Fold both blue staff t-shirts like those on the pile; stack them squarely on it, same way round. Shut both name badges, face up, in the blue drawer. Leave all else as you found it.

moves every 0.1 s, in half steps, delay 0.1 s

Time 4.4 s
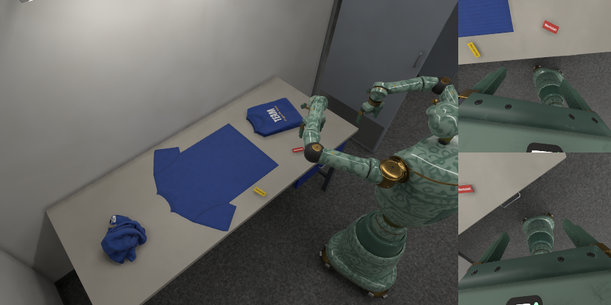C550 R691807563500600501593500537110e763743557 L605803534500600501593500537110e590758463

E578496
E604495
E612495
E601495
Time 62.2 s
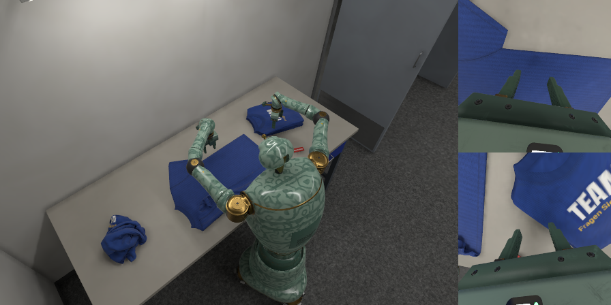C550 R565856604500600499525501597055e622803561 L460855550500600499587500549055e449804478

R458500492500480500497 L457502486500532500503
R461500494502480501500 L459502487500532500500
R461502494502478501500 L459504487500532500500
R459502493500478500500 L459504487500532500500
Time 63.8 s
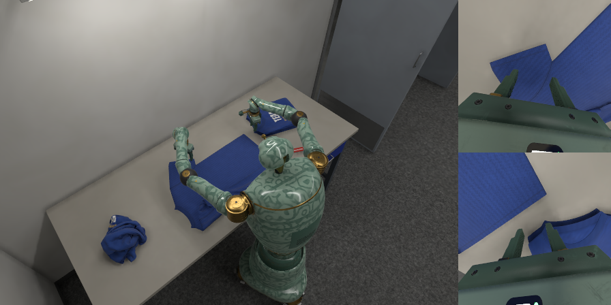C550 R530860600500600500464500593045e591804562 L423862539501600500591500459065e442814469

R460520498500480500500 L452518487499526502500
R462524500500480500500 L456518487500526503500
R463524498502482501497 L459518487502528501500
R468524498502482501500 L463520488500528500500
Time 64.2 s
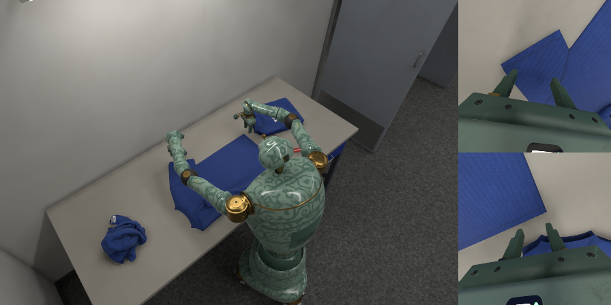C550 R522865600500600500450500587044e580807559 L413866537500600500581500441068e443815471

R474524500500480500500 L471520492500526500503
R482522500500480500500 L479520494500526500500
R488522498502482501500 L485520496502526501500
R494522498502490501500 L494520498502516501500
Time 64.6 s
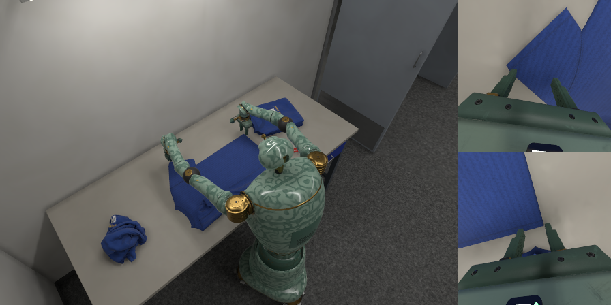C550 R517871600500600500438500579042e574810557 L407871535501600500567499426071e446816474

R498522499 L498520499
R500522500500500500500 L500520500
R503522500 L501520498499500502500
R501522498 L501522498
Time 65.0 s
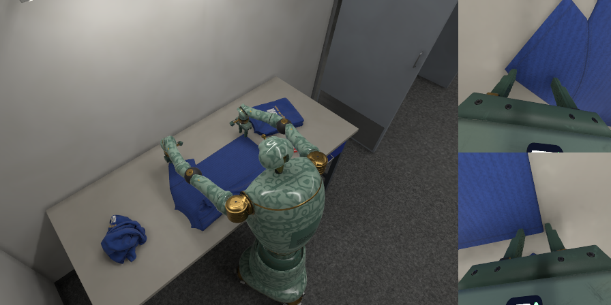C550 R516876600500600500436500577042e573813556 L406876535501600500564500423071e448817475

R501520498 L501520498
R501512498 L500512500
hold
R500500500 L501502498500500500497
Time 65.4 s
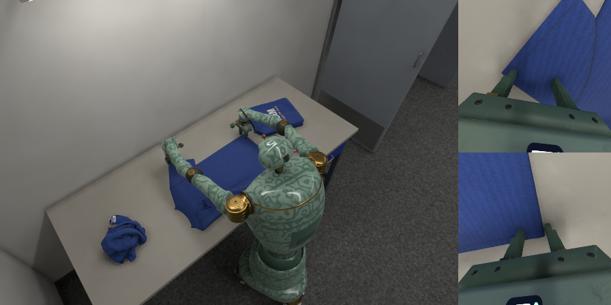C550 R516879600500600500436500577042e573815556 L406879535500600500564500423071e449818477

hold
hold
hold
hold
R501500498500500500495 L503502497500500500492
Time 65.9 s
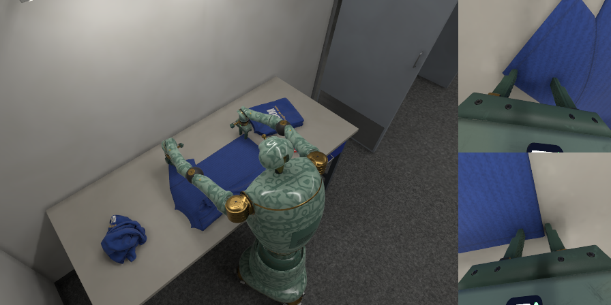C550 R516879600500600500436500577042e573815556 L406879535500600500564500423069e449818476

R503500497500500500491 L505502494500500500490
R504500495 L508502491500500500492
R504500495500500500494 L508502491498500499490
R504500495 L508502491498500499491
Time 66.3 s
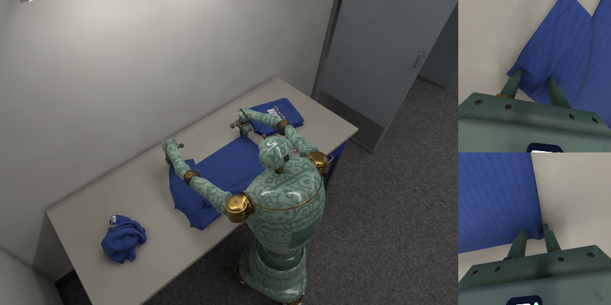C550 R517879600500600500436500577027e574815556 L407879534500600500564500423049e445820472

R504500495500500500496 L508502491500500500490
R504500495 L508502491
R504502495502500501495 L508502491501500498490
L508502491
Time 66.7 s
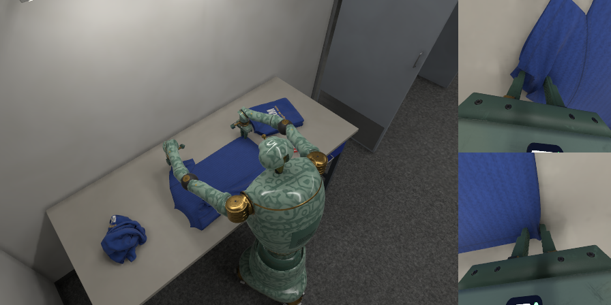C550 R517879599500600500436500577018e577815557 L409879532500600500564500423029e441822467

R504500495500500500495 L506502489498500499490
R504502495 L505502491498500499490
R504502495500500500496 L506502492500500500492
R504500495 L508502491
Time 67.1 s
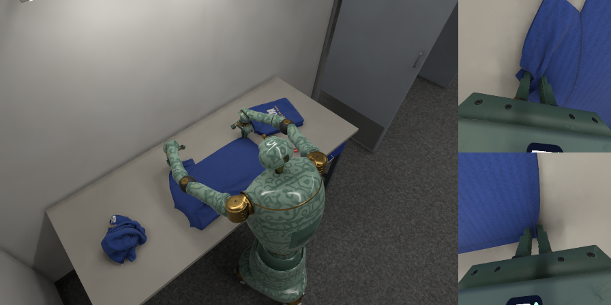C550 R518879598500600500436499577009e578814558 L410879531500600500564500423012e440823464

R504502495500500500497 L508504491498500499495
R505502497 L508504491
R504502495 L506504492
R504502495 L505504494
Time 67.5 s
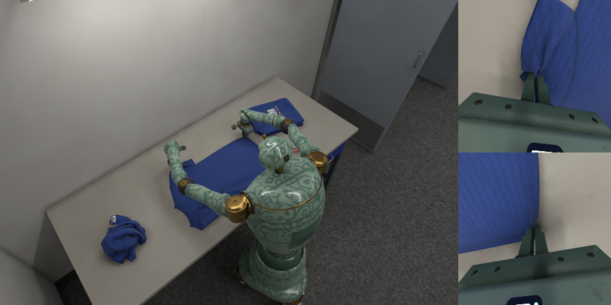C550 R519879597500600501436499577005e580814559 L411879529500600500564500423005e438823462

hold
R501502498498500499508 L501504496500498500496
R500502500498500499490
R501502498500500500500
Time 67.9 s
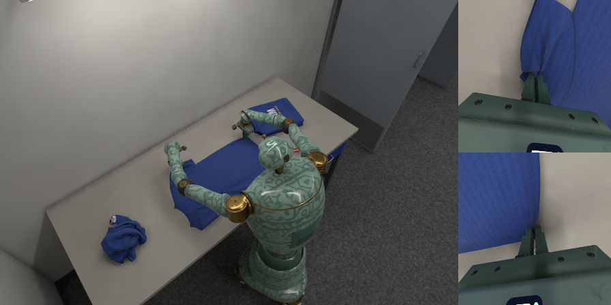C550 R519879597500600500436500577006e580814559 L411879529500600501564500423005e438824461

hold
hold
hold
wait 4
R503494497502500501500 L504488495e492488491
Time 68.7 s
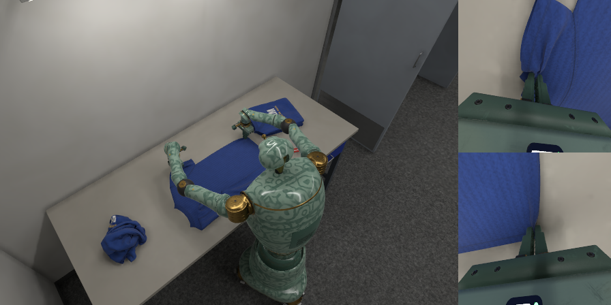C550 R519879597500600500436500577004e580814559 L411879529500600501564500423005e438824461

R504484495503500503500 L506474492500500503500
R504478495505500504500 L510464488
R503478493505500504500 L513460484502500501500
R506480492505500504500 L512464482503500500500
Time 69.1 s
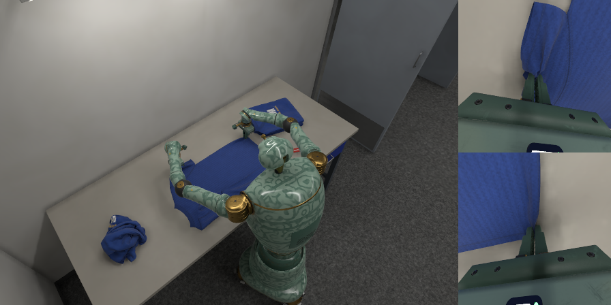C550 R520876596498600503436496577004e585812561 L413874527499600501564502423005e434820456

R508480491505500507500 L516466480504500501500
R510480488506500508500 L523462475503500503500
R513478484508500506500 L528458469503500503500
R516478480509500508500 L534458458505500504500
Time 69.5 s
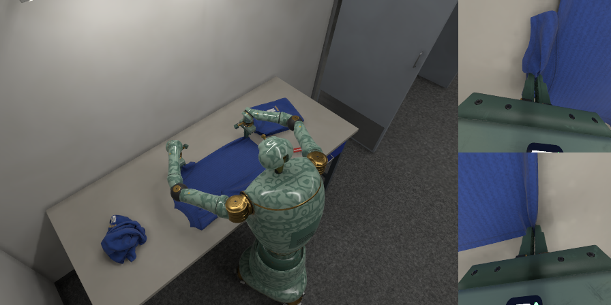C550 R521872594493599508436490576004e593811562 L417866522497600504564505423005e430817448

R520480475509500508500 L540462450505500504500
R521482474509500508500 L544470446503500503500
R521488474508500509500 L546478447503500503500
R520494475506500508500 L546490447504500501500
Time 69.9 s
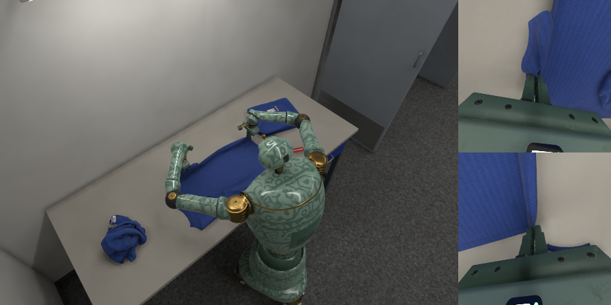C550 R526868589488598515437481575004e604810563 L425858512493599508564510423005e426814435

R520498475508500506500 L544498446504500501500
R520500475508500506500 L544502446503500503500
R522502476508500506500 L545502444503500503500
R522502476508500506500 L546502447503500503500
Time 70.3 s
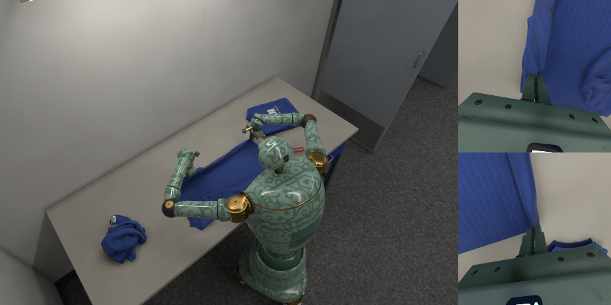C550 R530868584483596521439473574004e612811563 L435858501491599511563514424004e425814423

R520502475508500506500 L543504450503500503500
R519504477506500505500 L539510452503500503500
R518506478506500505500 L537514455503500503500
R516508480505500504500 L534522458
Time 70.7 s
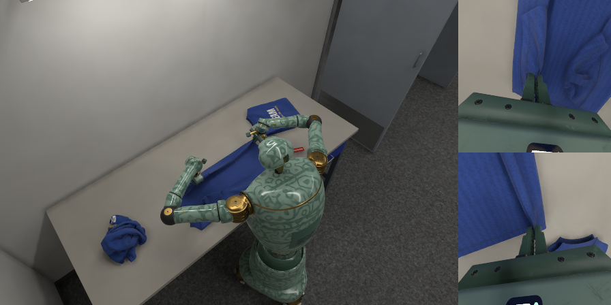C550 R534869579479594526440466572004e619812562 L444860490488598514563518424004e425813414

R516510480505500504500 L536530459503500500500
R515514481505500504500 L533536462
R514514483505500504500 L529536464502500501500
R509510489 L518522478
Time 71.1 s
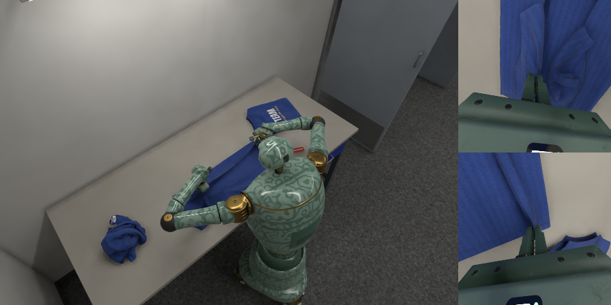C550 R537872575476592530441462571004e623814561 L451867482488598516563520425004e426815407

L506506492
hold
R500498500 L500500500
hold
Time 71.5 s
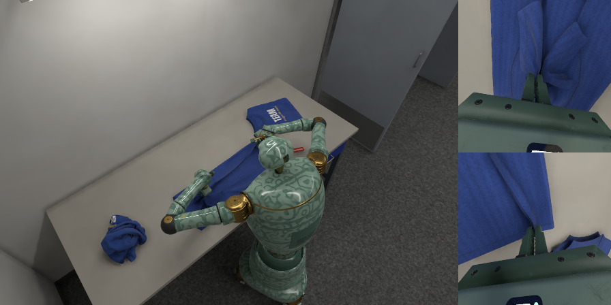C550 R538873574475592530441461571004e624814561 L452869480487598516563520425004e426815407

hold
hold
R502498501
L500500500502500501500
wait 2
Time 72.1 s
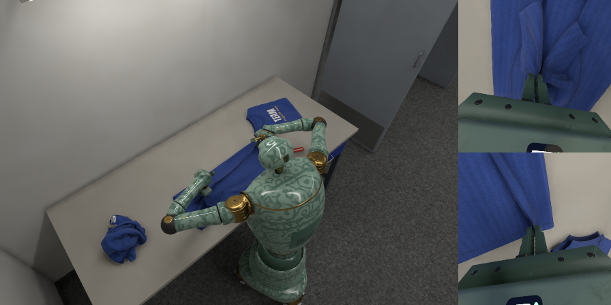C550 R538873574475592530441461571004e624814561 L452869480487598516563521425004e426816407

L501498498
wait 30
R508504491502500501500 L505508494
R515506481502500504500 L510516488
R518508478 L513518484
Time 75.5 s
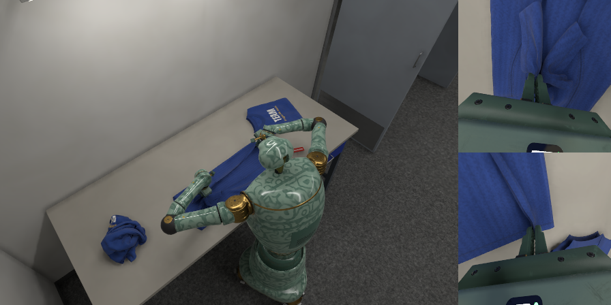C550 R539873573475592531441460571004e626815560 L453870479487598516563521425004e427816406

R516508480502500501500 L513518487
R510506488 L508512494
R504500495
hold
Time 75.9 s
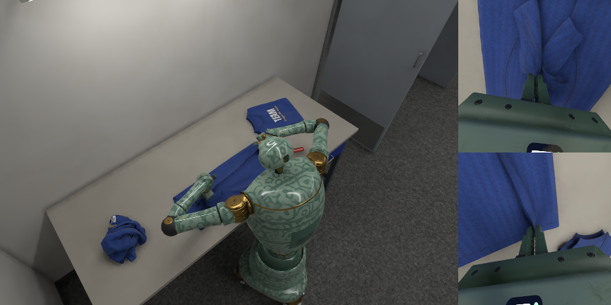C550 R542875570474591531442459570004e628816560 L455873477487598516563521425004e427817405

hold
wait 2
R501498498500500500513 L503498497498500499514
R504496495500500500530 L504496495498500499532
R507494495 L503494497498500499500
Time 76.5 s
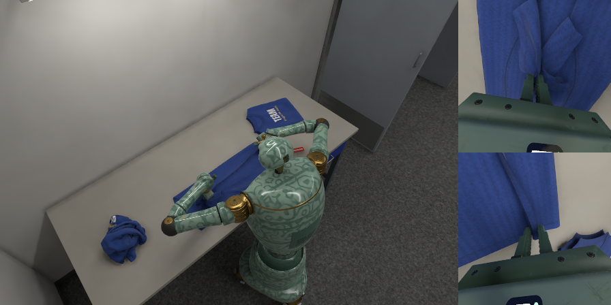C550 R542874569474591531442459570034e628816560 L455873477487598515563520425036e427817405

R505492497500500500503e503488500 L501494496498500499500
R504488495497500497500 L503490497497500497500
R505486491494500495503 L503486497495500496504
R506482492494500495500 L503482497494500495500
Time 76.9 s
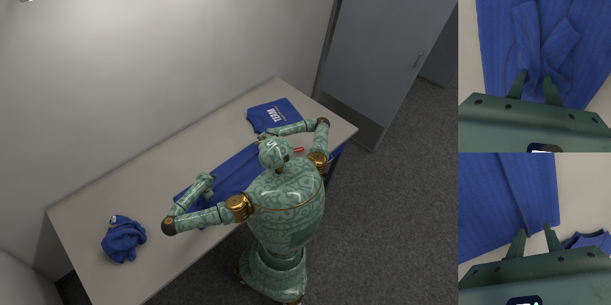C550 R543872568476592529441462571040e628813560 L456871476489599513563517424040e427816405

R508478494492498494500 L501478498494502495500
R509472492490494490500 L500472503494506495500
R509470489487488484500 L498468506492512494500
R509464489484486482500 L493464512489514494500
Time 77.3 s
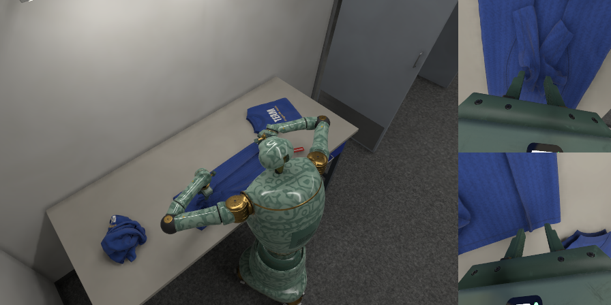C550 R545867566482596521435472571040e627809560 L456865477494599508560510421040e426814407

R509458489484486482500 L490460518488514493500
R510452488485484483500 L491454524491516492500
R510452488487486484500 L490452525492516494500
R509468492490492490500 L493468515
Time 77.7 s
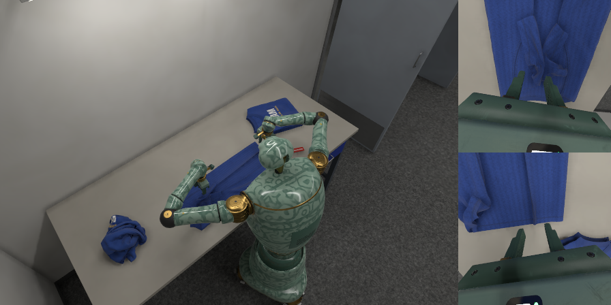C550 R547857564492599509425489565040e623802561 L453856481500600501551501414040e425811415

R503490497 L498490506498502499500
L500500500
hold
hold
hold
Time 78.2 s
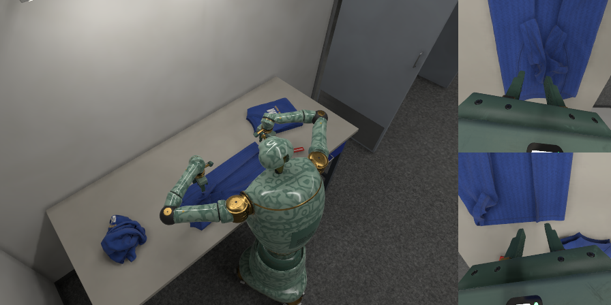C550 R547856563494600507424491565040e623801561 L453855482501600500550500413040e425810416

B500497499
B499488497
B497476493
L506496502499500502500 B494464490
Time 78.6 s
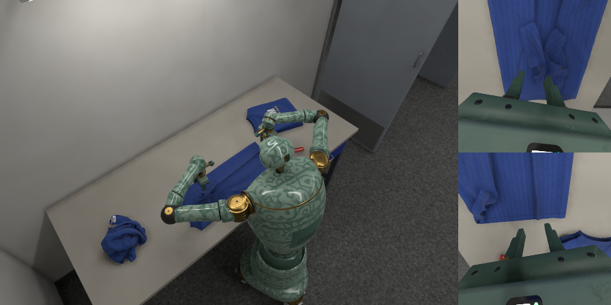C550 R552856566495600507425491565040e629801563 L457855485501600501549500413040e429810419

B493455488
B493450487
B493448486
B493451486
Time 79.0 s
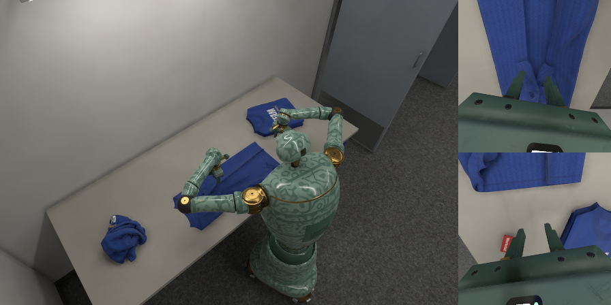C550 R578856575494600507427491568040e653801569 L480855498500600500545500411040e448810434

R501498498 B493456488
B494464490
B497476493
B499489497
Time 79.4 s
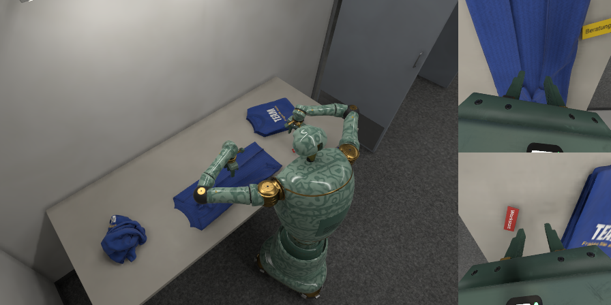C550 R598856581494600507430491570040e672801572 L497854507500600500543500410040e463810444

hold
hold
hold
hold
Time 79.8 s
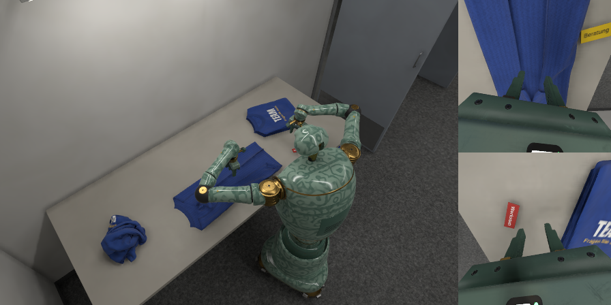C550 R597856581495600507430491570040e673801572 L497854507500600500543500410040e464810444

hold
hold
E501501
E508508
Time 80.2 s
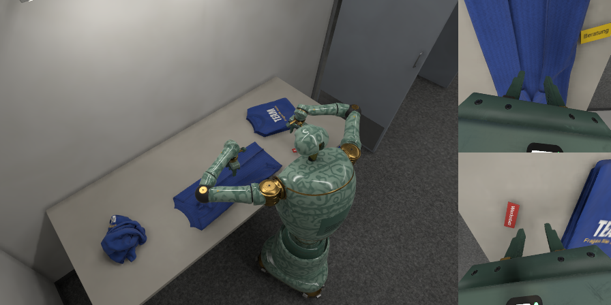C550 R597856581495600507430491570040e673801572 L497854507500600500543500410040e464810444

E518518
E523523
hold
hold
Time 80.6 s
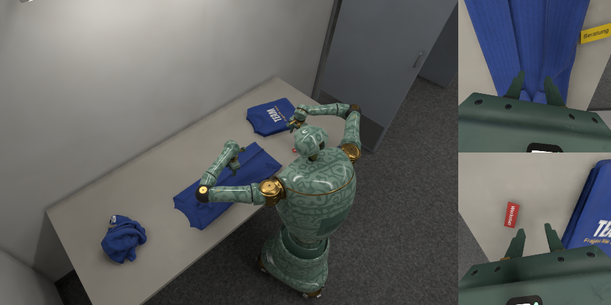C550 R597856581495600507430491570040e673801572 L497854507500600500543500410040e464810444

hold
hold
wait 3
R493500484498486499500 L501500521500512500500
R484500469500472497500 L503500544500522500500
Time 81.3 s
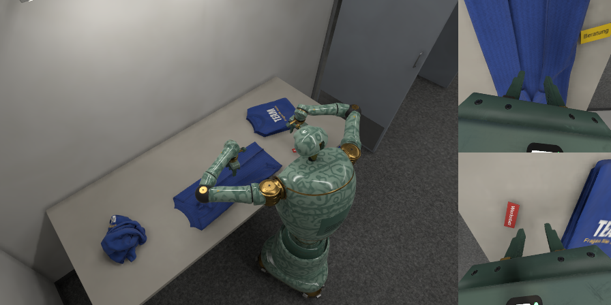C550 R597856581495600507429491570040e672801573 L497854508500600500542500409040e464811446

R480500465498466496500 L504500555500526500500
R481500463498464496503 L507500555500528500503
R481500463497464497500 L508500553502528501500
R481500463497466497500 L511500553502528501500
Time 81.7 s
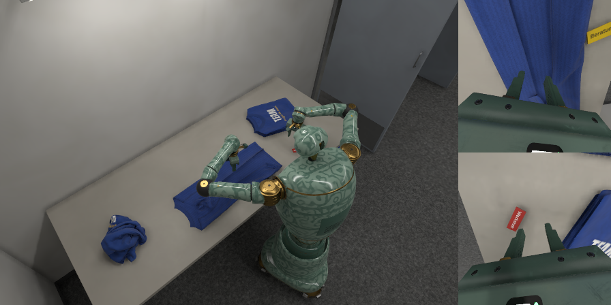C550 R593856573496600504413494549043e667800574 L498855520500600499522499403044e465812458

R481500463497468497500 L514502553502528501500
R478500464498466496500 L516502552501526498500
R478500464498466496500 L519502552501526498500
R480502465497466497500 L520502551502528501500
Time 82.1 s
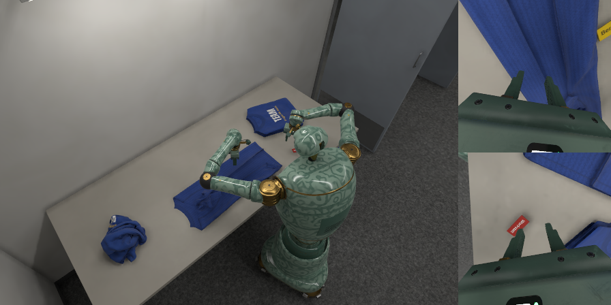C550 R588856565498600502403498525043e660799575 L501855531501600499502499400043e469815470

R481502463498466499500 L523502550502528501503
R479502462498466499503 L528502551502526501500
R477504462498468499500 L532504552500528500500
R475508461499468502500 L538508557500530500500
